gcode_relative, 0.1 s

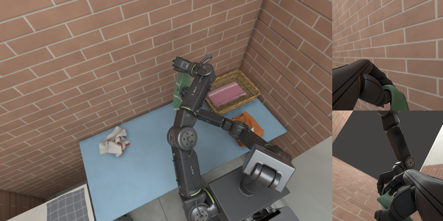R 635 -4 464, 73 27 63, -64 -5 77, 40, tips 13 13 105, 17 66 106, 3 65 105, -11 66 102, -23 67 92. L 680 -16 642, 75 -12 -65, -49 -75 -44, 0, tips 11 -29 105, 18 -39 104, 6 -42 107, -10 -38 102, -24 -40 92. Base. Camera 41 291 1328, 50 -16 -85, -42 -91 -7

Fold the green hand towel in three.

T1 G91 G1 X0.0 Y0.0 Z0.0 A0.0 B0.0 C0.0 S32.2
T1 M100 (index) 0.0 -1.0 0.0
T1 M100 (middle) 0.0 -1.2 0.0
T1 M100 (ring) 0.0 -1.1 0.0
